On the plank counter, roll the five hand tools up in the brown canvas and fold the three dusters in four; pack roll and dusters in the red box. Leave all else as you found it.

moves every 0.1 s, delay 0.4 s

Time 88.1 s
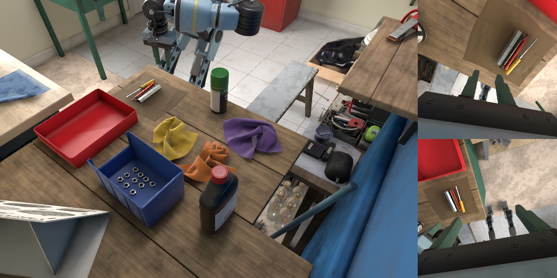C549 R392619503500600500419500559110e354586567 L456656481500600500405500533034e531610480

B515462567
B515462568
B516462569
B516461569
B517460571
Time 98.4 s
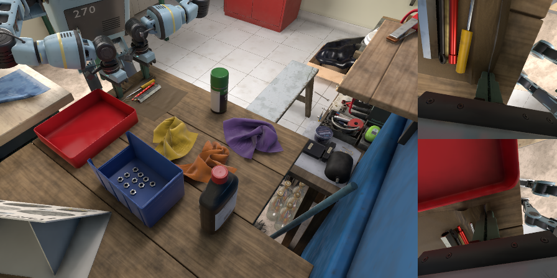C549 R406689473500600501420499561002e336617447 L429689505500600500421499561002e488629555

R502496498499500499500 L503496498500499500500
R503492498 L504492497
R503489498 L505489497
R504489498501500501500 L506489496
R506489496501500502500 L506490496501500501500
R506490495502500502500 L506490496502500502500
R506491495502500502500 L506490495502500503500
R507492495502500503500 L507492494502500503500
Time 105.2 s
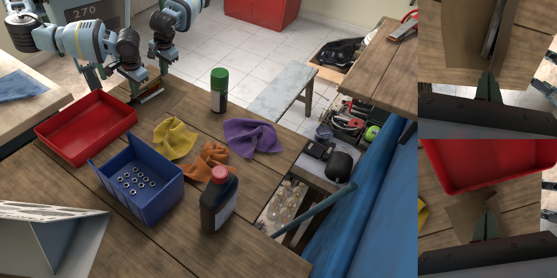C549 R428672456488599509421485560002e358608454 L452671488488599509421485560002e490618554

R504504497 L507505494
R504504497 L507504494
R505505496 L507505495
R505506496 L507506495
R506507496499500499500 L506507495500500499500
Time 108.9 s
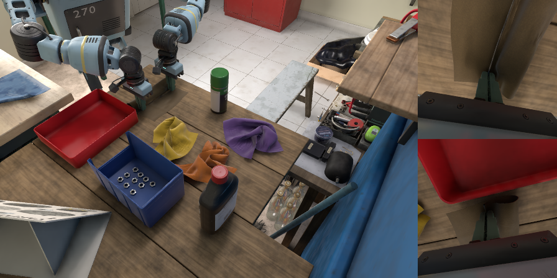C549 R432688453500600500420500560002e358616454 L458688483500600499421501561002e489624554

R497500502 L497500502
hold
R499500500 L499500501
hold
hold
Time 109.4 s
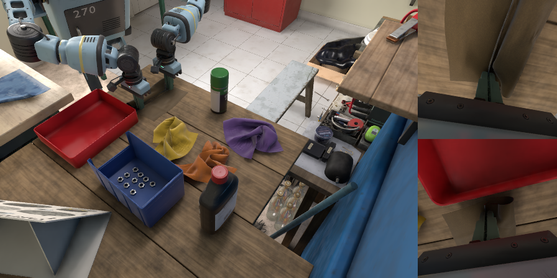C549 R430688454500600500420500560002e356616453 L457688484500600499420500561002e489624555

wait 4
R499501501 L499500501501500500500
R498501501 L498501502
R498502502 L497501503
R497501502 L497501503
R497501503 L497501503
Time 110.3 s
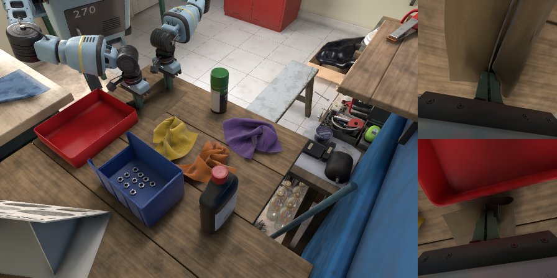C549 R430688454500600500420500560002e355616453 L456688485500600499420500561002e489625555

R496500502 L497500503
R496500502 L497500503
R496500502 L497500503
R497500502 L497500503
R497500502 L497500503
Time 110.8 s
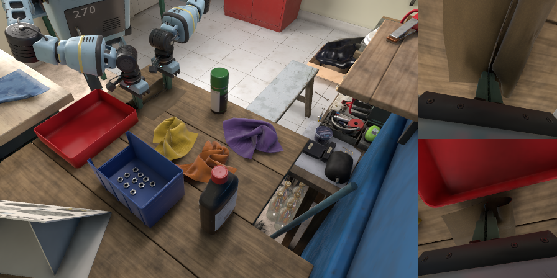C549 R429689455500600500420500560002e354616452 L455688486500600500420500561002e489625555

R497500502 L497500502
R497500502 L497500502
R498500501
L499500501
R499500500
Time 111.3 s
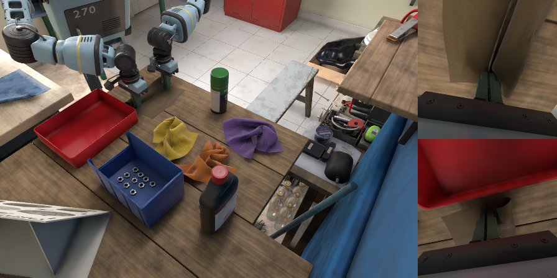C549 R427689457500600500420500560002e353616452 L453688487500600500420500561002e489625555

hold
hold
hold
hold
hold
R501500499499501499507 L501500500501500500507
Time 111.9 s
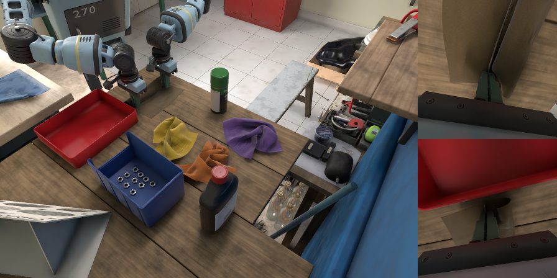C549 R426688457500600500420500560002e352616451 L452688488500600500420500561002e489625555

R502500498499501499513 L503500499501500500513
R503500498500500500500 L503500497
R504500498 L503500497
L502500498
R501499499 L501499499
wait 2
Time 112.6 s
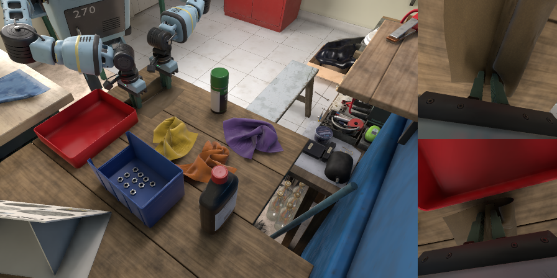C549 R427688457500600500421500561015e352616451 L453688487500600501420499561015e489625555

hold
hold
R501496500500500500503 L501496499499500500503
R503491499500500500504 L502491498499500500504
R505486497 L505487497
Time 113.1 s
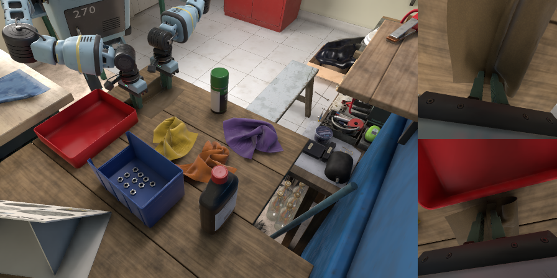C549 R428688456500600500421500561015e353616452 L454688487500600501420499561015e489625555

R507486496 L507487497
R511491494 L509490496
R515496492500499500503 L511495495500499499503
R517499491 L512499494
R517500491500500500500 L512500494500500500500
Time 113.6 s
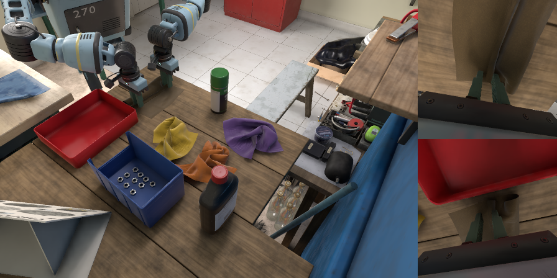C549 R429685456500600500421500561019e353614452 L455685486500600500421500561019e490624555

R517500491 L511500494
R516500492 L511501494
R513504494 L509504495e500497499
R508507495500500500503 L507507497500500500503
R504508497 L504508498
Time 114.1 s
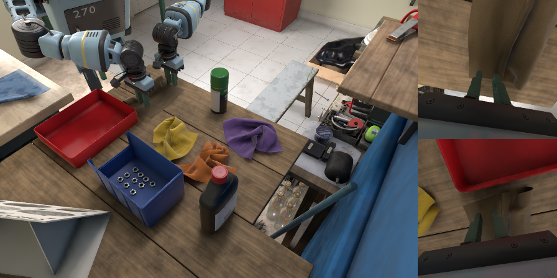C549 R436682451500600500420500560022e361614456 L460682483500600500420500560022e490622555

R502506498 L501507499
R501504499
hold
hold
hold
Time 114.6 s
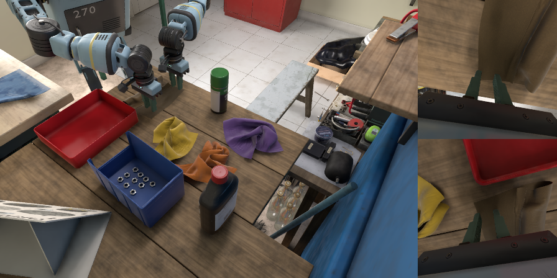C549 R442685448500600500420500560025e368616460 L465685481500600500420500560025e489622554

R500500500
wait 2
R501502500500500500497 L501502499500500500497
R501504499 L501504499
R501505499 L501505499
R501504499 L501504499
R501504499 L501504499
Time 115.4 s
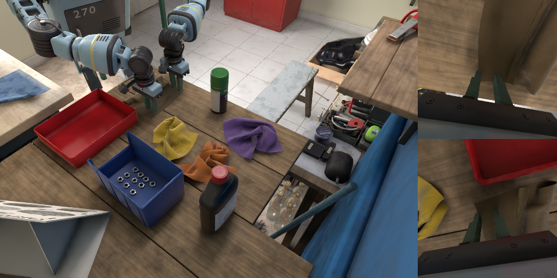C549 R443686448500600500420500560025e368616461 L465685481500600500420500560025e489622554

R501504499 L501504499
R501503500
hold
hold
hold
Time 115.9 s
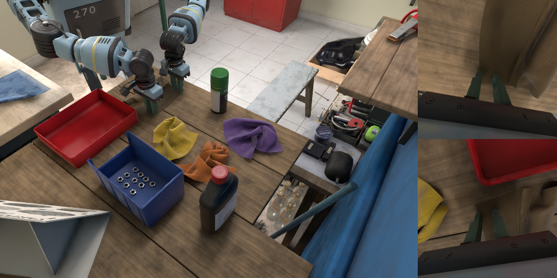C549 R443688447500600500420500560022e369617461 L465688480500600500420500560022e489623554

L500501500
R500502500 L500502500
R500503500 L500503500
R500504500 L500504500
R500504500 L500504500500500500497
R500505500500500500497 L500505500500500500509
R500505500500500500494 L501504500500500500497
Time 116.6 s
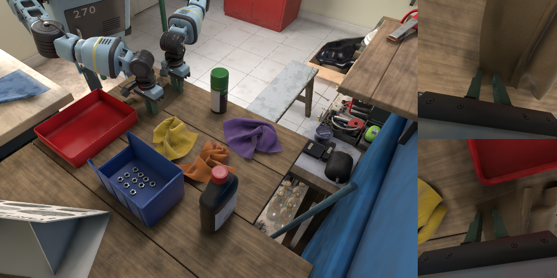C549 R443689447500600500420500560022e369618462 L465689480500600500420500560022e489624554

hold
R500504499
hold
R499504500500501500496 L500504501500500500496
L499504501
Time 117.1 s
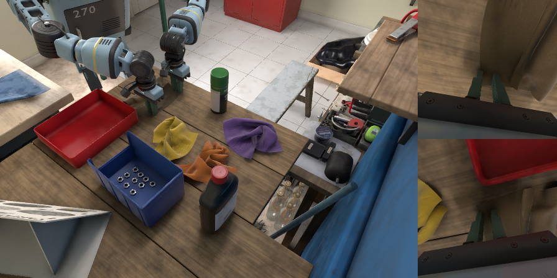C549 R443689448500600500420500560016e369618462 L465689480500600500420500560017e488624554

R498503501500500500497 L499503502500500500496
R497503502 L498503502
R497504502500500500497 L498504502501500500497
L498504502
R498504501500500501495 L498504502
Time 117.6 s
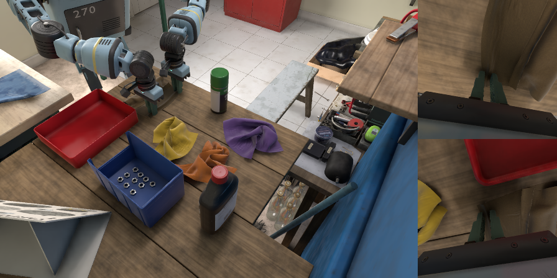C549 R443689448500600500421501561009e369618462 L465689480500600499420501560008e488624554

R497504501 L498504503
R497504502 L498504503
R497504502 L498504503
R497504501 L498504502
hold
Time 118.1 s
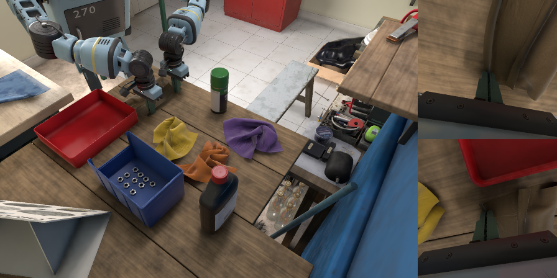C549 R442689448500600499421501561002e368618461 L464689481501600500420501560002e489624554

hold
hold
R498501501 L498501502
R498497501 L498499503
R498493501 L498495502
R498489502501500500500 L498491502
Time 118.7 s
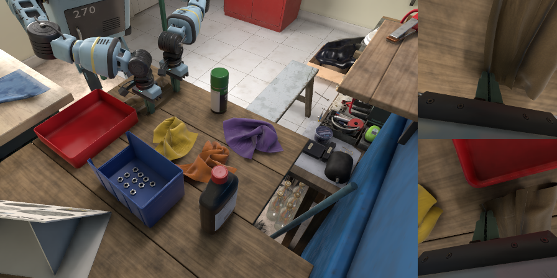C549 R441689449500600499421501561002e367618460 L464689482501600500420501560002e489624554

R496489502 L498490502
R496489502 L498491502
R496489503 L497491503
R496489503499500499500 L496491503499500500500
R495490504 L496492503499501499500
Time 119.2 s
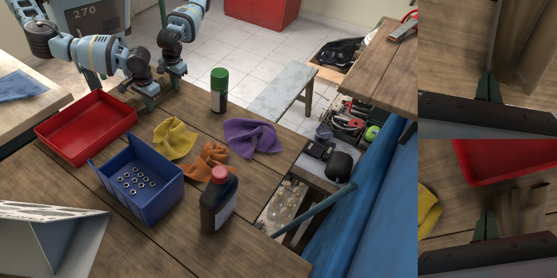C549 R440686450500600500421500561002e366616459 L463686483500600500420500560002e489624555

R494491504499500499500 L496493504499501498500
R494491504499500499500 L495493504499500498500
R493491504499500498500 L495493504
R493492505 L495493504499500499500
R493493505499500499500 L494493505499500498500
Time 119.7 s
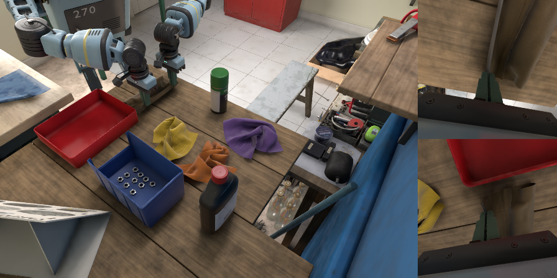C549 R438680452501600499420501561002e362613456 L461682484501600499421502561002e490622556

R493493505498500499500 L494494505499500498500
R492493505 L494495505
R492494506499500499500 L494495505499500499500
R492494506499500498500 L494495505499500498500
R492494506499500498500 L493496506499500498500
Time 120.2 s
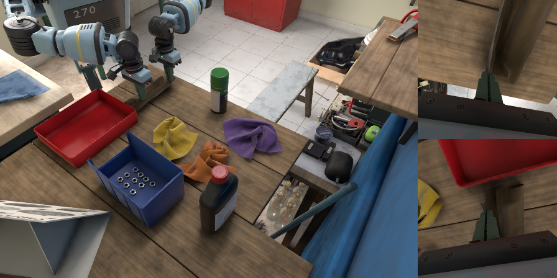C549 R435676454504600497421505561002e357610453 L458678486504600497421505561002e491620557

R492494505499500499500 L493496506
R492495505499500499500 L494495506499500499500e501494500
R492495505499500498500 L493494506499500498500
R492495505499500498500 L493493506499500498500
R492495505498500499500 L493493506499500498500
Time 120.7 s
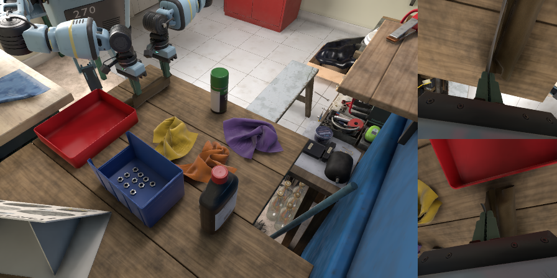C549 R430672457507600495421509560002e351608450 L454675489507600494421509561002e492619557

R493496505498500499500 L494494505499500498500
R494497504499500499500 L494495504
R495498503 L496496503499500499500
R496498502499500499500 L497497502
hold
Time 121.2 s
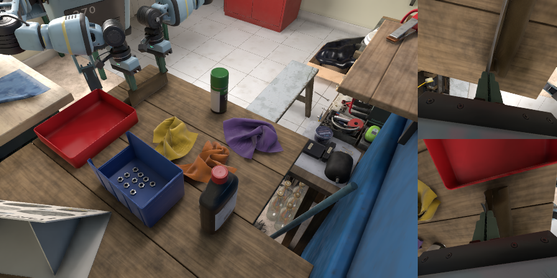C549 R426669460510599492421513560002e346606448 L450672492510599492421513560002e493617558

R500500500500500500500
R500500500 L500500501
hold
hold
hold
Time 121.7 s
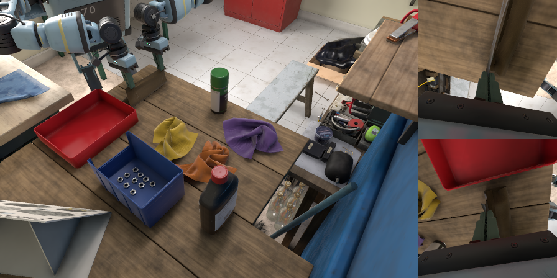C549 R424668462512599491421515560002e344605448 L449670493511599491421514560002e493616557

R498500501 L498500502500500499500
R495501503499500499500 L496501503500499498500
R493501505498500498500 L493501505499499498500
R491501506498500498500 L492501506499500498500
R491502507498500498500 L492501507499500497500
R491502507498500498500 L492502507499500497500
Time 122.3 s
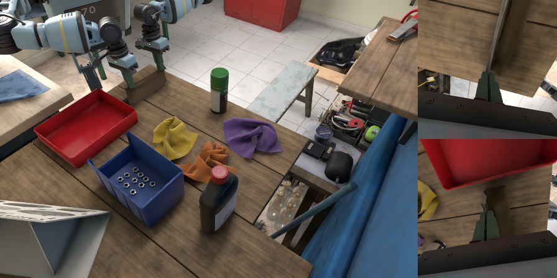C549 R424668462512599492421514560002e344605448 L448670494511599491421515560002e493616557

R491503507498500498500 L491503507499500498500
R491504506498500498500 L491503506498500498500
R491505506499500498500e494499499 L492504506498500498500
R492505506499500498500 L492505506499500498500
R492505506498500498500 L492505506499500497500
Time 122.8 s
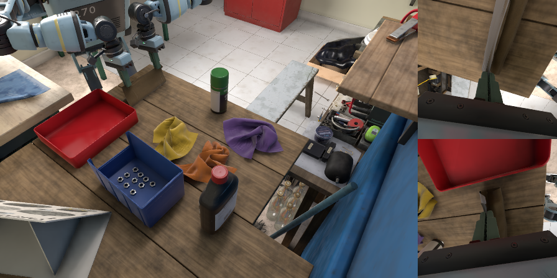C549 R420669465516598488422520559002e339606446 L444671497516598489422519559002e492616556

R492506506498500498500 L493506506498500497500
R492507506498500498500 L493506506498500498500
R493508505499500498500 L493506506499500498500
R493508505499500498500 L493507505499500498500
R493508505498500498500 L493508505499500498500
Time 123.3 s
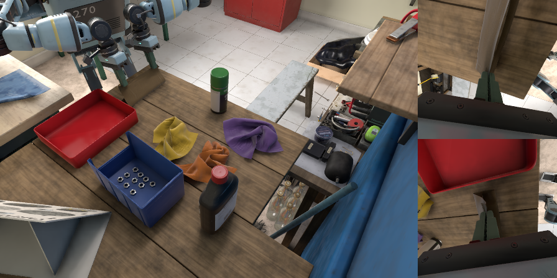C549 R415672469519597485423524558002e335606446 L440673500520597486423524559002e491618555

R494508504498500498500 L494508505499500498500
R494509504499500498500 L494508505498500498500
R494509504499500498500 L494509504
R494510504498500498500 L495509504499500498500
R496510503 L496509504
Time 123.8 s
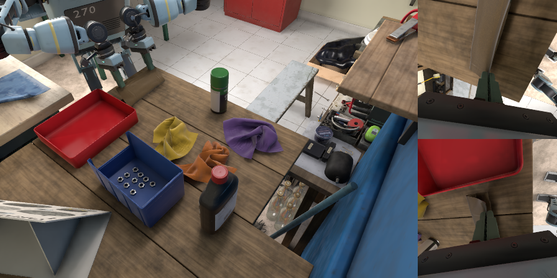C549 R412676472523596482424529558002e332609445 L436677503524596483424529558002e489620553

R496511503 L496510504499500499500e496503497
R496511502499500499500 L497510503
R497511502 L497510502499500499500
R498511501 L498510502
R500509500 L500509500
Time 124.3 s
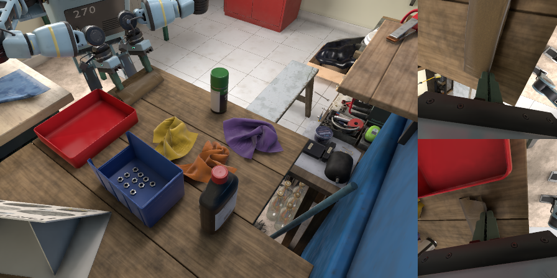C549 R409681474526594480425533557002e330612445 L433681505527594481425533557002e487624552

R501507499 L501507500
R500505499 L501505500
R500503500
hold
hold
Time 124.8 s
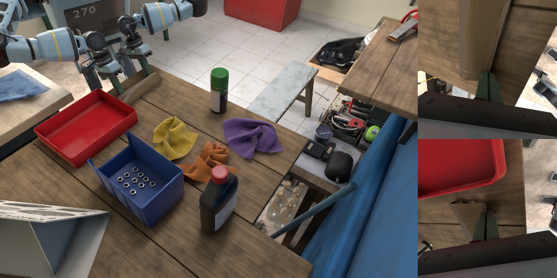C549 R407686475527594479425534557002e330616445 L432686506528594479425535557002e486626551

hold
R501500499 L501500499
R502500498 L502500499
R502500498 L503500498
R503499498 L503500498
R504499497 L503500498
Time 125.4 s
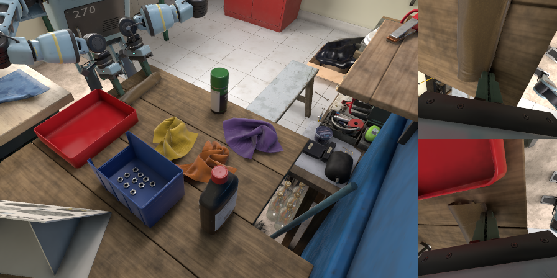C549 R408688475527594479425534557002e330617446 L432688506528594479425534557002e486627551

R504500497 L503500497
R503501497 L504501497
R503500497 L504501498
R503500497 L503500498
R503500497 L503500498
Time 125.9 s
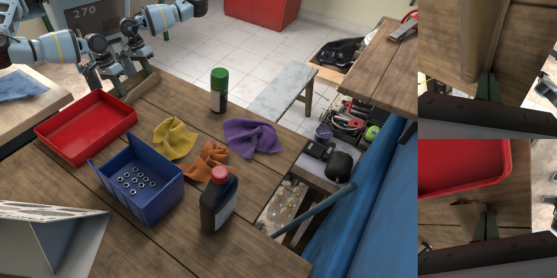C549 R409688473527594479425534557002e331617446 L434688505528594479425534557002e486626552

R503500497 L503500498
R503500498 L503500498
R502500498 L503500498
R502500499e502497500
R501500499e502497500
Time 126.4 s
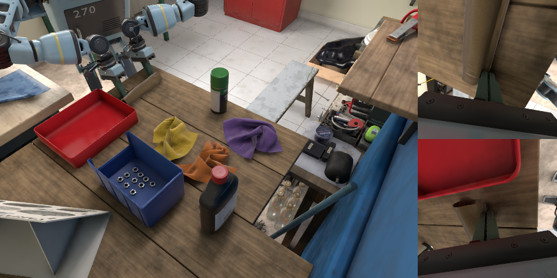C549 R411688472527594479425534557002e332617446 L435688503528594479425534557002e487626552

R500500499500501500500e501498500
hold
R500500500
hold
R500500500500500500510 L500500500500500500506
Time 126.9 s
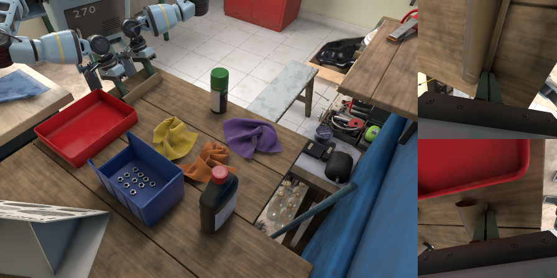C549 R412688471527594479425534557002e332616446 L436688503528594479425534557002e487626553

R499500500500500500507 L499501501
R498501501500500500509 L498501501500500500507
R497501502 L497501502
R497500503499500500507 L496502503
R497499502 L496501503
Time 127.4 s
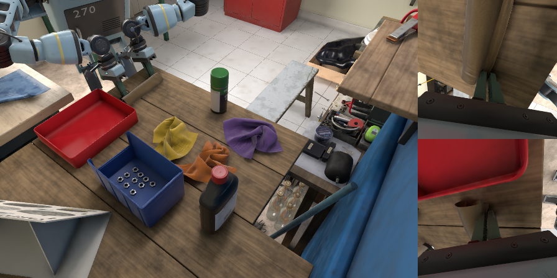C549 R412688471527594479425534557010e332616446 L436688503528594479425534557006e487626553

R498499502 L496500503
R498499501
L499500501
hold
hold
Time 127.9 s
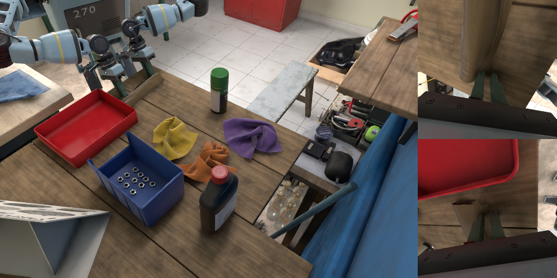C549 R411688472527594478425535557014e332616446 L435688503528594479425535557013e487626552

hold
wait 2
R498493502 L497492502500500500503
R496485504501500500508 L495484504501500500505
R496479506502500502500 L496478508502500502500
R499477506503500504520 L501476512503500504504
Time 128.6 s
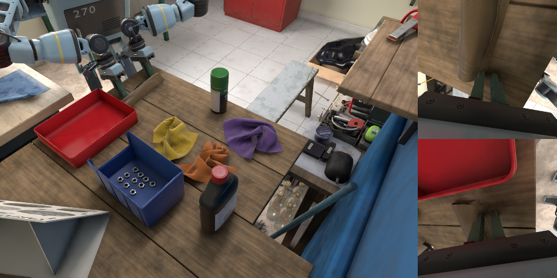C549 R410688472527594479425535557014e332616446 L435688504528594479425534557013e487626552

R507479505505499506500 L508478516504500507500e515485517
R513483502507499509515 L514481519506500509504
R516486502508500510500 L517483520508500510500
R516488504508500510511 L518484520508499510503
R516492506506500508500 L519485520506495508500
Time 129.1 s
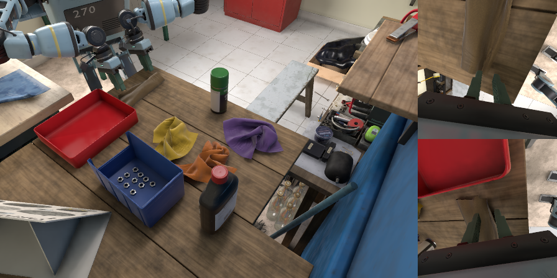C549 R409680475525595481425531558036e331612445 L433679507525595482424531558022e488623553

R518495506505500506508 L521487520504492506500
R519499507504500505500 L522488519503489505500
R519501508503500504507 L522490518503487505503
R518502508502500503500 L521491516503487504500
R515502507502500503503 L517493515502489503500
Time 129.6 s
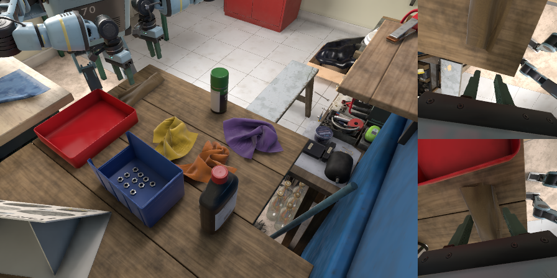C549 R417672476509599494421511560061e343607447 L442670518509599494419511558029e498617569

R511502505 L513494511501491502500
R508502504501500501500e508498504 L509496508501494501500
L505498504501497501500
hold
hold
